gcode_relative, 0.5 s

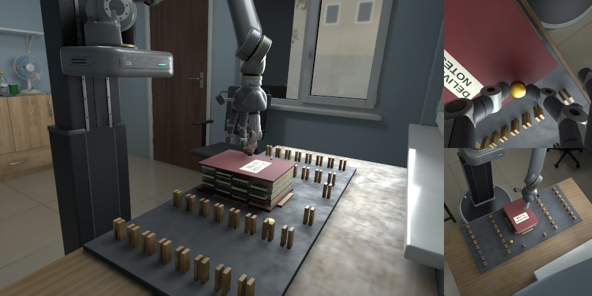R 443 164 123, 0 0 -100, -75 66 0, 20, tips 0 -23 176, 30 94 176, 0 20 178, -30 94 176. Base. Camera 827 -574 342, -52 81 -27, 84 55 4

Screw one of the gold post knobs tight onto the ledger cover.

G91 G1 X0.3 Y0.0 Z0.3 A0.0 B0.0 C24.8 S28.6
M100 (thumb) 0.0 -6.5 1.0
M100 (index) 0.0 1.0 -0.5
M100 (middle) 0.0 9.3 1.9
